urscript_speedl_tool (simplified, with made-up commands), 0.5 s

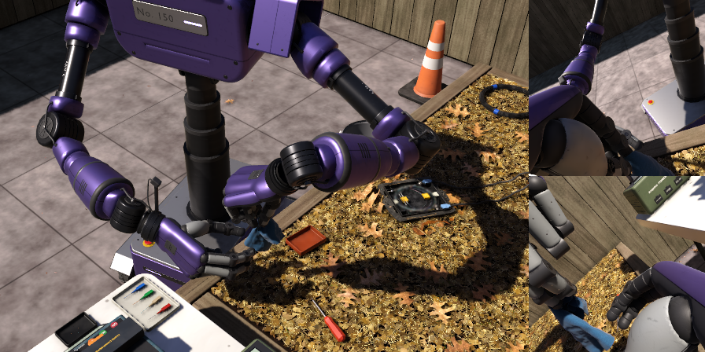R -67 1335 1322, 90 27 35, 31 18 -93, 57, tips 26 40 218, 41 124 219, 11 124 219, -17 70 116, -37 69 104. L -18 1213 1301, 7 99 12, 88 0 -48, 0, tips 26 -69 218, 42 -89 220, 11 -91 220, -18 -76 98, -39 -73 89. Camera 2066, 0 63 77, 100 0 0

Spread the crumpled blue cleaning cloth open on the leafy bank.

right: speedl(in_tool([0.000, 0.002, 0.105, 0.00, 0.00, -0.01]), a=5)
right: rq_move(168)
right: set_thumb([0.000, 0.000, 0.000])
right: set_index([0.000, 0.000, 0.000])
right: set_middle([0.000, 0.000, 0.000])
right: set_ring([0.000, 0.000, 0.000])
right: set_little([0.000, 0.000, 0.000])
left: speedl(in_tool([0.000, 0.000, 0.000, 0.00, 0.00, 0.00]), a=5)
left: rq_move(255)
left: set_thumb([0.000, 0.000, 0.000])
left: set_index([0.000, 0.000, 0.000])
left: set_middle([0.000, 0.000, 0.000])
left: set_ring([0.000, 0.000, 0.000])
left: set_little([0.000, 0.000, 0.000])
